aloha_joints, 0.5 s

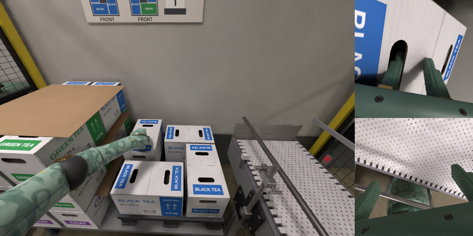R joints 65 144 -43 137 -80 90 -163, 274 -448 645, 0 0 -100, -65 -76 0, 110. L joints 75 30 -67 47 29 -51 -13, 790 415 336, 66 38 -65, 63 18 75, 32. Torso joints 129. Base. Head 17 33. Camera 258 27 897, 80 25 -55, 29 -96 0
[1.314, 0.528, -1.175, 0.815, 0.509, -0.896, -0.235, 0.29, 1.135, 2.516, -0.744, 2.383, -1.399, 1.566, -2.849, 1.00, 0.129, 0.000, 0.000, 0.000, 0.298, 0.580]

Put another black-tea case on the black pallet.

[1.294, 0.548, -1.188, 0.896, 0.467, -0.940, -0.153, 0.25, 1.143, 2.523, -0.751, 2.383, -1.398, 1.568, -2.859, 1.00, 0.129, 0.000, 0.000, 0.000, 0.297, 0.577]
